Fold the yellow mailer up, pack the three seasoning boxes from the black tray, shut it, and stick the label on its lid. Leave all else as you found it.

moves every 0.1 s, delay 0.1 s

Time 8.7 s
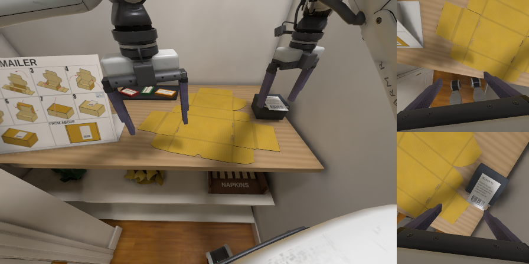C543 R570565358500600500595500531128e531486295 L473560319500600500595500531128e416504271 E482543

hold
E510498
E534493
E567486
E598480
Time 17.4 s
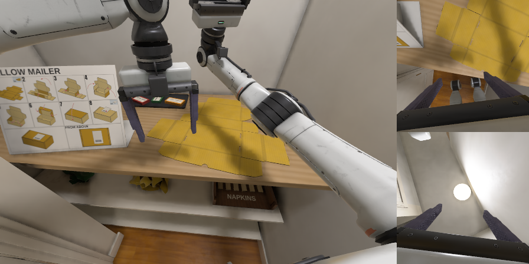C540 R515462353513408462592496540128e543542315 L478561320500600500597500525128e418506276 E486540

R482507494502506495500 Le500500500
R489504497501505497500
R494503497
R497503499500501499500
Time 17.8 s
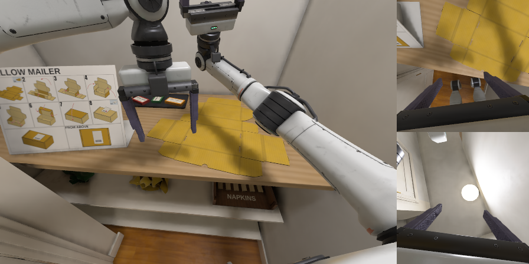C540 R509465351506408460594491534128e544542316 L478561320500600500597500525128e418506276 E486540

hold
R501499500
hold
L505499504500499501500
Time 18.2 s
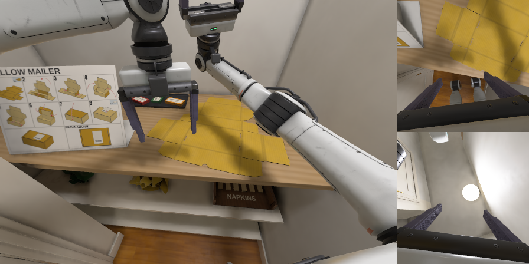C540 R509464351505409460594490533128e545542316 L478561320500600500597500525128e418506276 E486540

L522496514502497504500
L533494519502497506500
L522496512501498504500
L506499504
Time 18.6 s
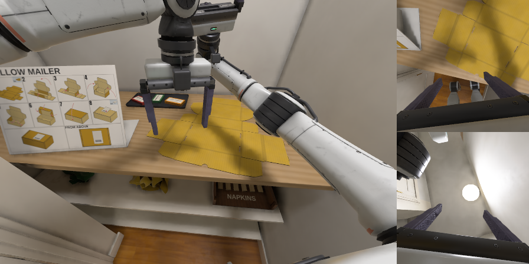C540 R509465351505409460594491533128e544542316 L488559325494600501596506528128e433505279 E486540

L499500501501500500500
hold
R501499500 L501499500
R500494500e498496500 L500494500e499492499
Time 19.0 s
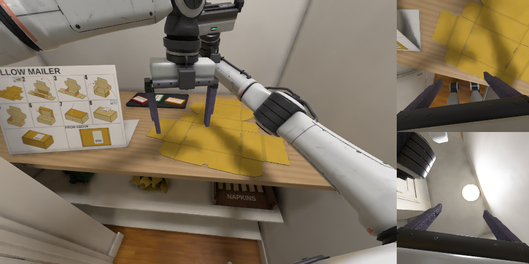C540 R509464351505408460594491533128e545542316 L488559326494600502596506528128e434505279 E486540

R500486500e498487500 L500486500e499483499
R500479500e499479500 L500479500e500478499
R500475500e499476500 L500475499e501478499
R500475500e499477500 L500475500e501479499
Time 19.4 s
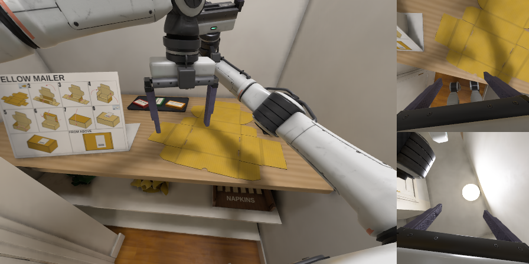C540 R509463351505409460594490533128e544541316 L488558326494600502596506528128e434504278 E486540

R500478500e499479500 L500478500e500480500
R500482500e500481500 L500482500e499480500
R500488500e501485500 L500488500e498483501
R500495500 L500495500
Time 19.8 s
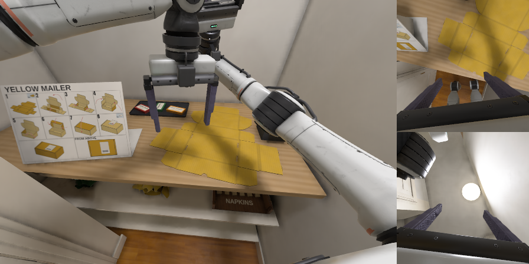C540 R509464351505409460594490533128e544542316 L488559326494600502596505528128e434504279 E486540

hold
hold
hold
hold
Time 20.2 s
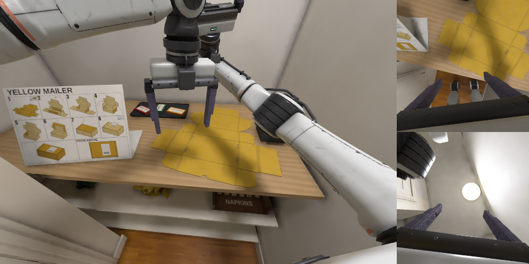C540 R509464351505409460594490533128e544542316 L488560326494600502596505528128e434504279 E486540

B500500501
B500500507
B500500518
B500500530
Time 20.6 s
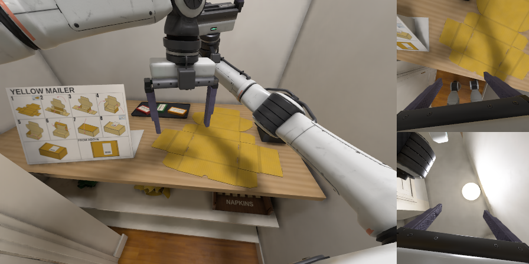C540 R509464351505409460594491533128e544542316 L488560326494600502596506528128e434504279 E486540

R498499500 L498500500 B500500542
R498499500500499500500 B500500552
B500500560
B500500566
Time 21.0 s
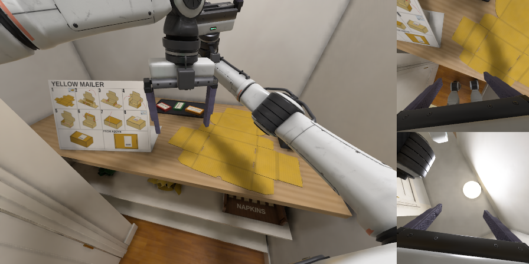C540 R508464351505409460594490534128e544542315 L488560326494600502596505528128e433504279 E486540

R500500500 B500500571
L499499500 B500500574
B500500575
B500500574
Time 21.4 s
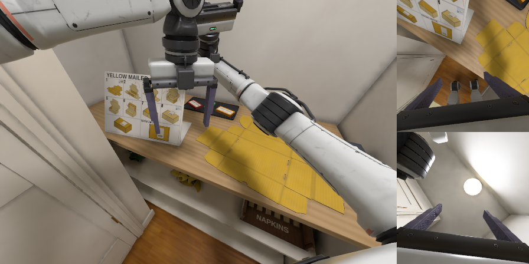C540 R508464351505409460594490534128e543542315 L488559326494600502596505528128e433504279 E486540

B500500571
B500500566
B500500559
B500500550
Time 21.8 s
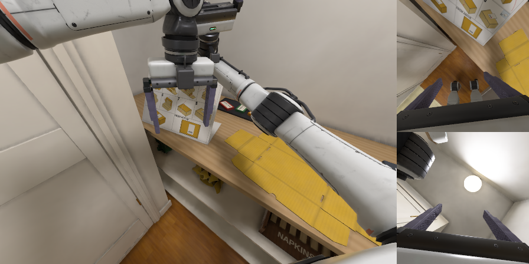C540 R508464351505409460594491534128e543542315 L488559326494600502596505528128e433504279 E486540

L501500500 B500500541
R501500500 B500500530
L501500500 B500500518
R502500500 B501500507
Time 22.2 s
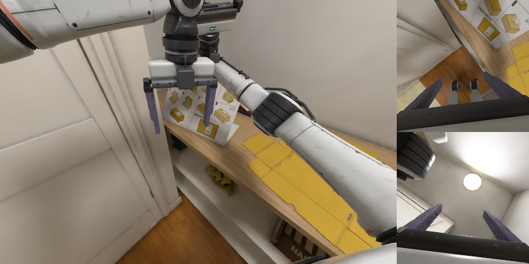C540 R509464351505409460594491534128e544542315 L488559326494600502596505528128e434504279 E486540

L502500500 B510500500
B524500499
B539500499
B549500499
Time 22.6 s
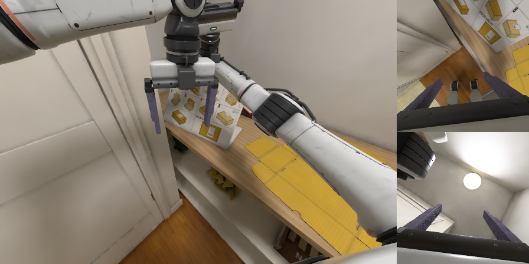C540 R509464351505409460594491534128e544543316 L488559326494600502596505528128e434504279 E486540

B554500499
B553500500
B546500500
L500500499 B535500500
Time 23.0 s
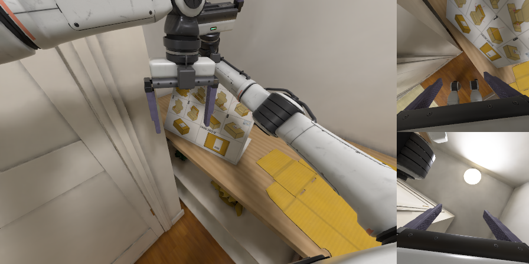C540 R509465351505408460594490534128e544542315 L488560326494600502596505528128e434504278 E486540

B520500499
hold
B499500495
B498500488
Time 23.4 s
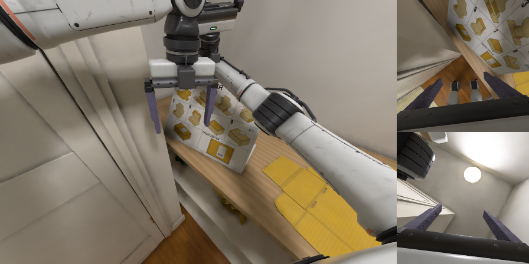C540 R509464351505409460594490534128e544542316 L488559326494600502596505528128e434504279 E486540

B500500480
B501500473
R502500501500501500500 B501500467
L501500500 B500500461
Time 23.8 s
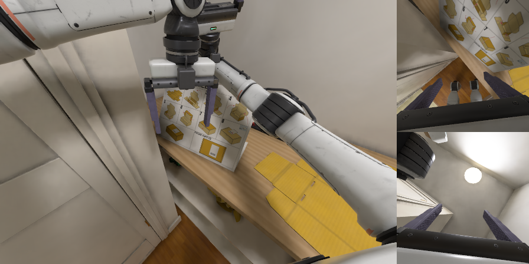C540 R509464351505409460594491533128e544542316 L488559326494600502596505528128e434504279 E486540

B500500455
B500500448
B500500443
R501500499 B500500438
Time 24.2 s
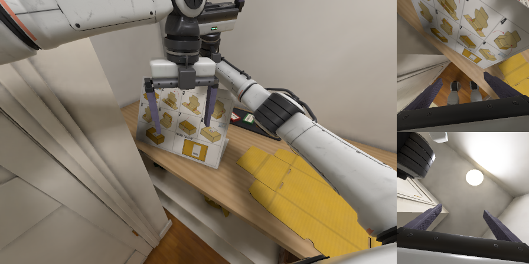C540 R509464351505408460594490533128e545542316 L488560326494600502596506528128e434504279 E486540

R501500499 B500500434
L501500500 B500500430
B500500426
B500500423
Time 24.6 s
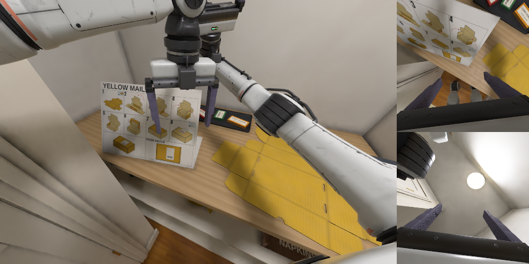C540 R509464351505408460594490533128e545543316 L488560326494600502596506528128e434504279 E486540

B500500421
B500500420
B500500419
B500500418
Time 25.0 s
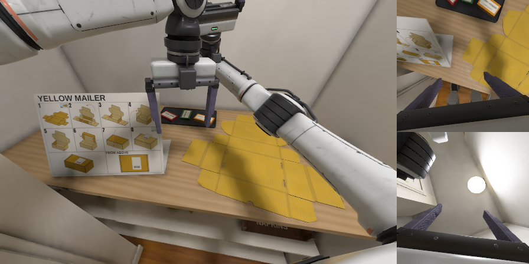C540 R509464351505408460594490533128e545543316 L488560326494600502596506528128e434504279 E486540

B500500418
B500500419
B500500421
B500500423
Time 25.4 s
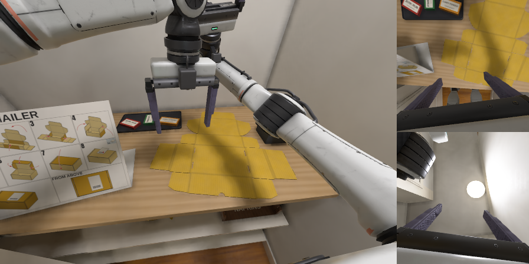C540 R509464351505408460594490533128e545543316 L488560326494600502596506528128e434504279 E486540

B500500425
B500500428
B500500433
B500500437
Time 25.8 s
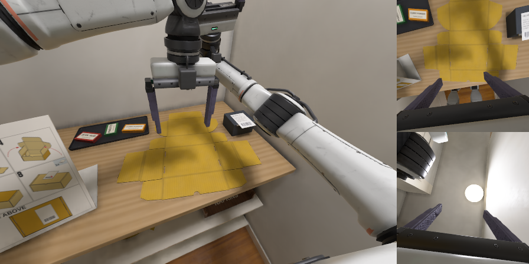C540 R509464351505408460594490533128e545543316 L488560326493600502596506528128e434504279 E486540

B500500441
B500500447
B500500453
R499500500 B500500458
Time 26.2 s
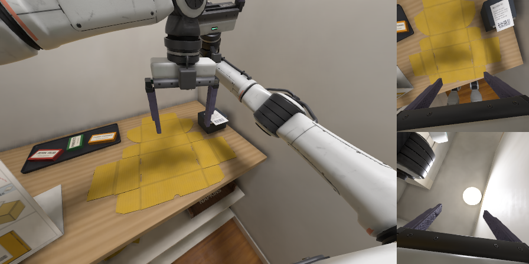C540 R509464351505409460594490533128e545543316 L488560326493600502596506528128e434504279 E486540

L499500500 B500500464
B500500471
R499500500 B500500479
B500500486
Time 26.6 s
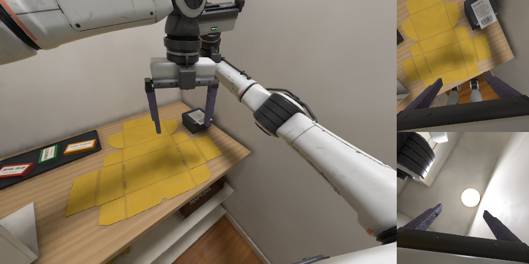C540 R509464351505409460594490533128e544542316 L488559326494600502596506528128e434504279 E486540

R498500500 L499500500 B500500492
B496500497
B484500500
R501499498 B468500501
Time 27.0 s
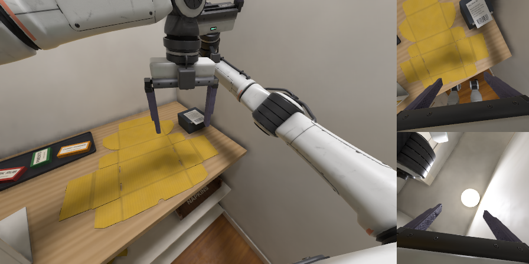C540 R509465351505408460594490533128e544542315 L488560326494600502596506528128e434504278 E486540

B456500501
L501498497 B451500500
B453500500
B462500500
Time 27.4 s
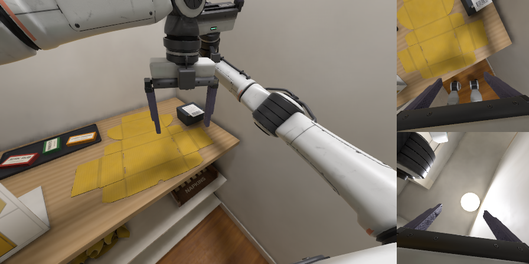C540 R509464351505409460594491533128e544542316 L488559326494600502596505528128e434504279 E486540

B478500501
hold
hold
hold
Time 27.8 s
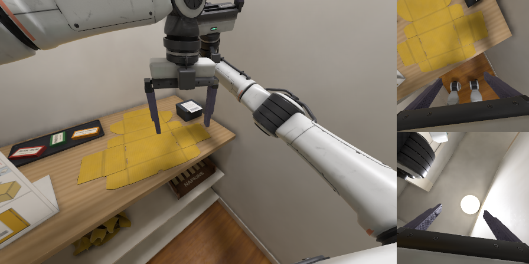C540 R509464351505408460594491533128e544542315 L488560326494600502596505528128e434504278 E486540

hold
hold
hold
hold
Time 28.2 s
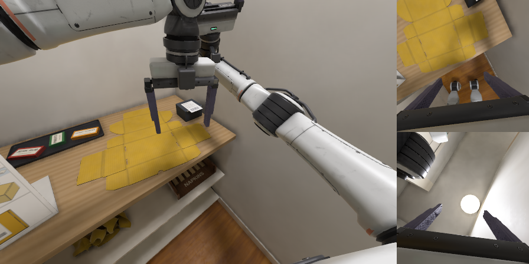C540 R509464351505409460594490533128e544542316 L488559326494600502596505528128e434504279 E486540

hold
E501500
E515503
E542508
E572513
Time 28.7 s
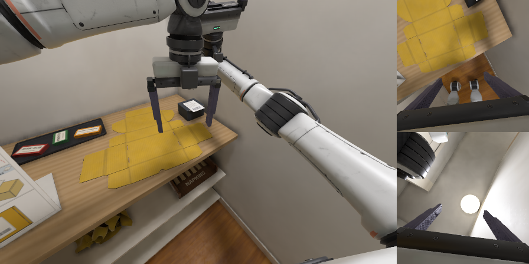C541 R517464350502409460596491527128e549542313 L494559326494600502597505522128e437504283 E489541

E590516
E587516
E563512
hold
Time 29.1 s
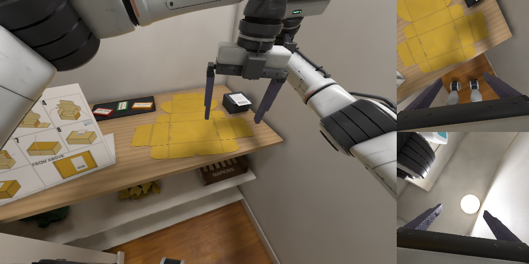C544 R558463337488409461599490492128e576541290 L529558322495600504599505487128e460503302 E510545

hold
hold
hold
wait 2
L491511517502498499488
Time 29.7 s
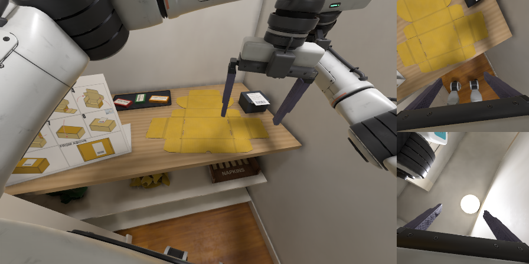C545 R563463334486409462599490487128e578540286 L533558321495600505598505482128e463503304 E513545

L482523534504497499500
L478527541504497498500
L479527540505496498500
L479526539505496498500
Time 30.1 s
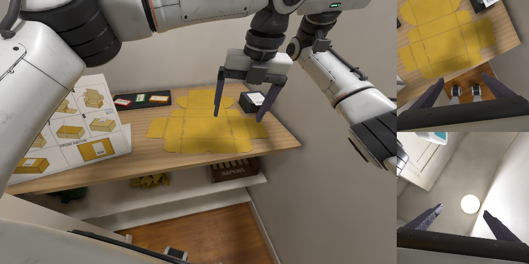C545 R563463334486409462599490487128e578540286 L526567335497599510599504486116e454508309 E513545

L479526539505497499500e483511507
L479525540505496499500e485510506
L479525540505496498500e485513507
L479526540505497498500
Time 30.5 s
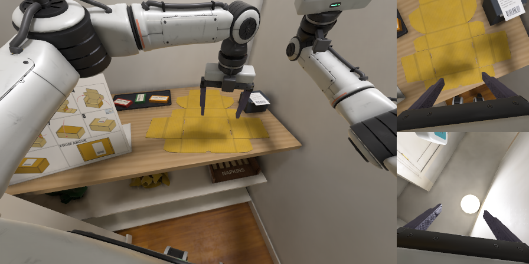C545 R563463334486409462599490487128e578541286 L516579353498599517600503493116e447514312 E513545

L479526539505496498500
L481524538505496498500
L483521534505497499500
L489514522
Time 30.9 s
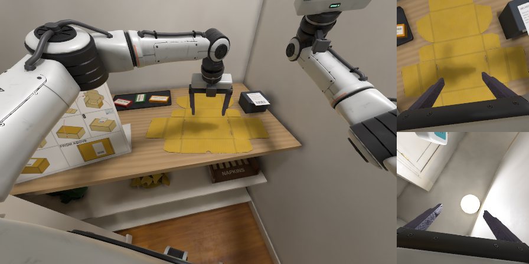C545 R563463334486409462599490487128e578541286 L507590370500597523600500498116e443522315 E513545

L495506509502499500500
hold
L500500500
hold
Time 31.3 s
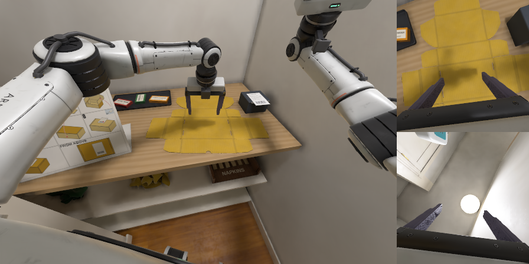C545 R563463334486409462599490487128e578541286 L505593374500597526600500499116e443523315 E513545

hold
L500515500
L500530500e500510501
L500536500
L500532500
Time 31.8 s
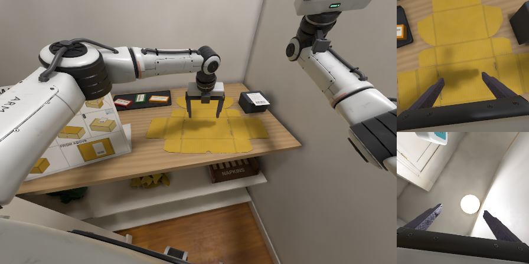C545 R563463334486409462599490487128e578540286 L505601374500597526600501499116e443527315 E513545

L500523500
L500513500
L500508501
L500508501
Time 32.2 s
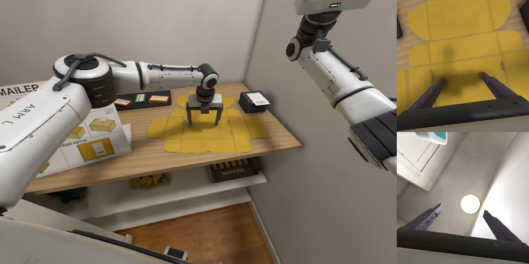C545 R563463334486409462599491487128e578540286 L505610374500597526600500499116e444531316 E513545

L500507500500500500500
hold
hold
hold
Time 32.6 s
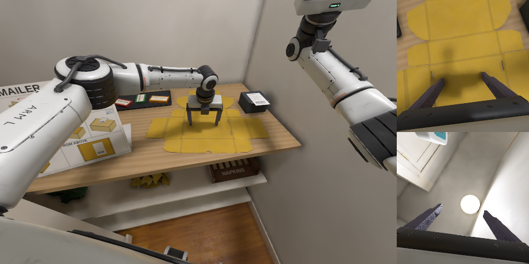C545 R563463334486409462599490487128e578541287 L505610374500596526600500499116e444531316 E513545

L499506489
L498506477
L498506470
L498505469e487493499
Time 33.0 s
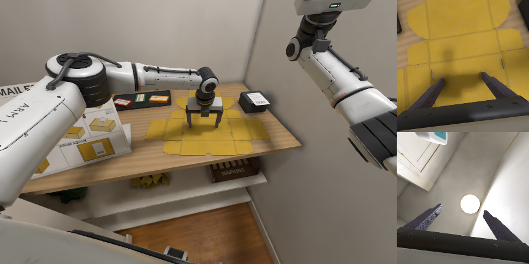C545 R563463334486409462599490487128e578541287 L505610367500596528600500499116e439529316 E513545

L498505470e490493499
L498504472e491495499
L498504481
hold
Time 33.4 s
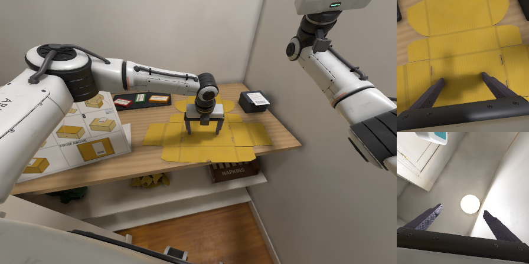C545 R563462334486409462599490487128e578540287 L504610357500596527600500499116e436526316 E513545

hold
hold
L499504486
L499504476
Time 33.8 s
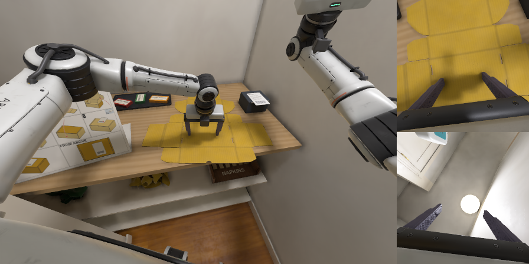C545 R563462334486409462599491487128e578540286 L504610355500596527600500499116e435526315 E513545

L499504481
hold
hold
hold
R487499490504501494460 L500483498
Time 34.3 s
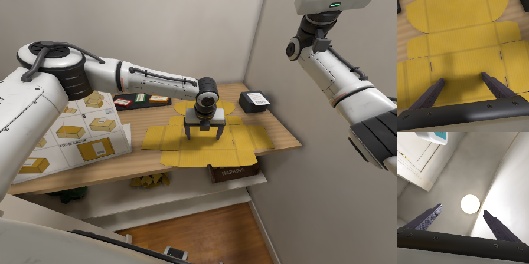C545 R563462334486409462599490487128e578540286 L504610351500596527600500499116e434525315 E513545

R474498479508503489460 L500463499499501500460
R470498474510503487460 L499460504500507499460e490480495
R470500476510503487460 L498472505500514499460
R471503479510503487460 L498479507501517499500
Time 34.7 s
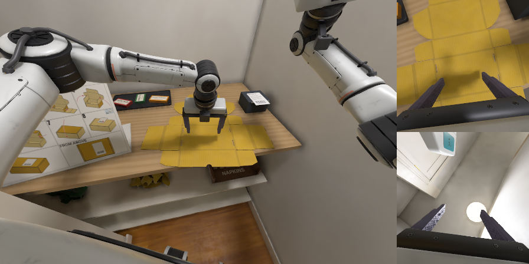C545 R553462325471417453596477481089e582537286 L504597352503596526600499492115e430518314 E513545

R472504478510502488460 L498482507501516499460
R473505477510502488460 L498483506501516499460
R474507477510503487460 L498485506501516499464
R475509479510503488465 L498487506501517499500
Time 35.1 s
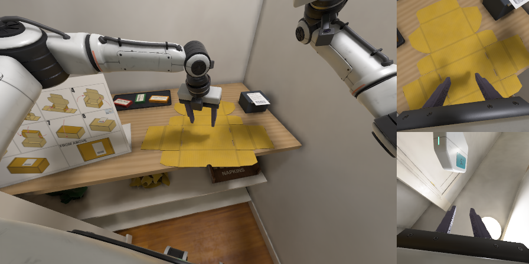C545 R540464315455432442589463473025e585533284 L503589354511596526594498466068e424518312 E513545

R477510480510503489500 L498488506501517499500
R477510480510502488500e508486495 L498490506501517499500
R478512481510502488500 L498491506501516499500
R478514481510503488500 L498492506501516499500
